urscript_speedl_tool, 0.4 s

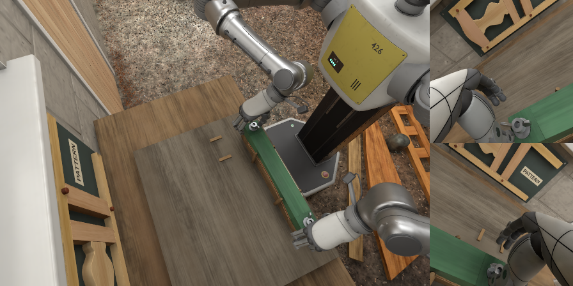R 119 680 384, 0 100 1, -96 0 -28, 55, tips 13 14 134, 26 85 135, 7 85 135, -11 43 71. L 256 681 46, 0 100 0, 88 0 47, 54, tips 13 -15 134, 26 -85 135, 7 -86 135, -11 -43 71. Base. Camera 835, -1 90 43, 100 1 0

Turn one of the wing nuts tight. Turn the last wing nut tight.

speedl(in_tool([0.034, 0.062, 0.001, -0.01, 0.00, -0.36]), a=5) # right
rq_move(151) # right
set_thumb([0.000, 0.000, 0.000]) # right
set_index([0.000, 0.000, 0.000]) # right
set_middle([0.000, 0.000, 0.000]) # right
set_ring([0.000, 0.000, 0.000]) # right
speedl(in_tool([0.013, -0.062, -0.001, 0.01, -0.01, -0.33]), a=5) # left
rq_move(121) # left
set_thumb([0.000, 0.000, 0.000]) # left
set_index([0.000, 0.000, 0.000]) # left
set_middle([0.000, 0.000, 0.000]) # left
set_ring([0.000, 0.000, 0.000]) # left
set_base([0.000, 0.000, 0.000])
